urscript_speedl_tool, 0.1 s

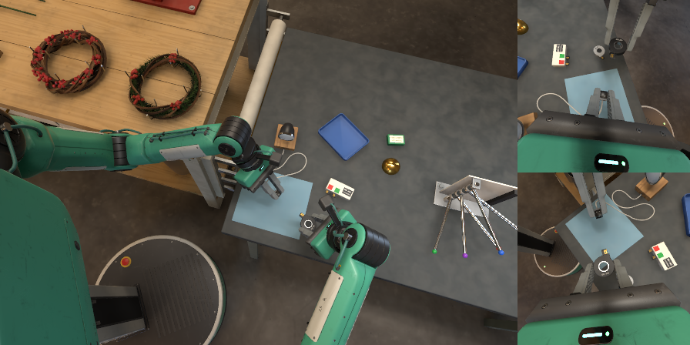R 131 850 160, -37 86 35, 70 0 71, 38. L 48 856 248, 50 77 -40, -63 1 -78, 14. Camera 1850, 0 94 33, 100 0 0

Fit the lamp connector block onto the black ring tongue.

speedl(in_tool([0.184, -0.003, 0.111, 0.00, 0.00, 0.00]), a=5) # right
rq_move(189) # right
speedl(in_tool([-0.078, -0.014, -0.098, 0.00, 0.00, 0.00]), a=5) # left
rq_move(237) # left
